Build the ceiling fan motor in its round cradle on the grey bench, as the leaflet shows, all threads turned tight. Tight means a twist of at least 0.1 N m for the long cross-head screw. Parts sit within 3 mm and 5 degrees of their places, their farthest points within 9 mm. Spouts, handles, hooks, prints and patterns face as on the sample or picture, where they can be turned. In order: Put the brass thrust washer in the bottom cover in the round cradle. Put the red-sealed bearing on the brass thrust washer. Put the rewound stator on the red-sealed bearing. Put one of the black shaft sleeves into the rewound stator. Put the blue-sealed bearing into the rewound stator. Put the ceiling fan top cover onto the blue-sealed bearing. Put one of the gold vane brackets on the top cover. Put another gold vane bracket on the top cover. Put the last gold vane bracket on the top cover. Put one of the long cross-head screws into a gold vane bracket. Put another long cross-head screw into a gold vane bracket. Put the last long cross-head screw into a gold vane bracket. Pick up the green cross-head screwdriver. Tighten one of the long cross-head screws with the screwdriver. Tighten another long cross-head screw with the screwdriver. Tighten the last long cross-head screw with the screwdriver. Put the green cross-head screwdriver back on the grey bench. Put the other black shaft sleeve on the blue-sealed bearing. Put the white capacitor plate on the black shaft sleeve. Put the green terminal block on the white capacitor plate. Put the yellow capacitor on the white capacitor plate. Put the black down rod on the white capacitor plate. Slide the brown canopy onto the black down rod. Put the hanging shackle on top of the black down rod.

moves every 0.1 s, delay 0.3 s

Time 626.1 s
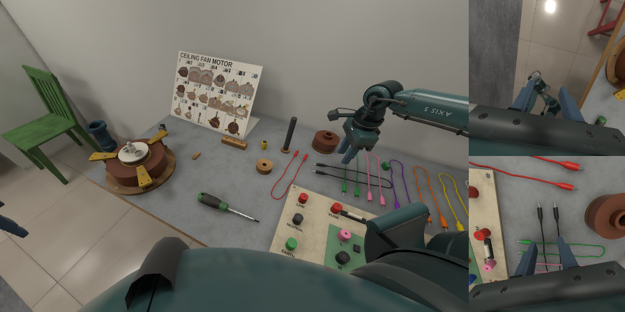C545 R593608351500600500517500599037e624540283 L398587273500600500544500590046e368536205 E482546

R554505507500499499500
R553506507
R551507507500499499500
R543511506
R532515504
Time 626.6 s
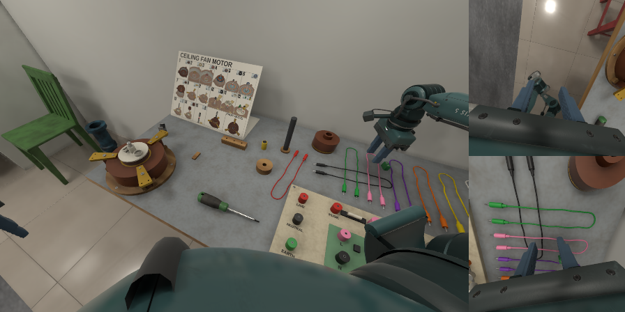C545 R622611355499600500515500599037e625542280 L398587273500600500544500590046e368536205 E482546

R518517502
R508515501
R502509501
R500503500
hold
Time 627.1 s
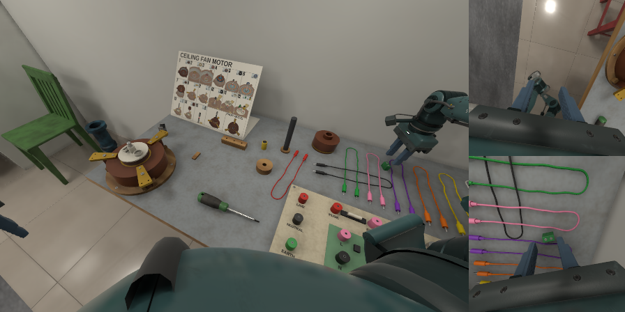C545 R641618357500600500515500599037e622541287 L398587273500600500544500590046e368536205 E482546

hold
hold
hold
R500508501
R500516501501501500500
R500517501
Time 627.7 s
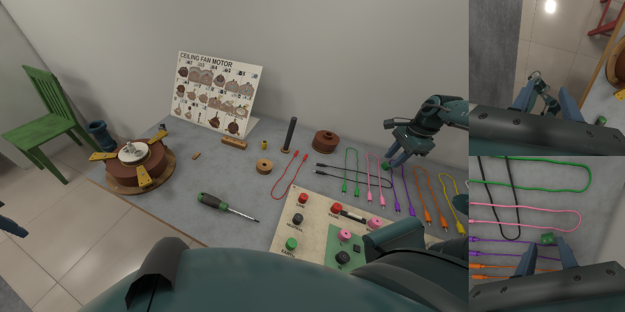C545 R642620357500600500514500599037e621542288 L398587273500600500544500590046e368536205 E482546

R500513501
hold
R500502500
R500500500
R500500500500500500463
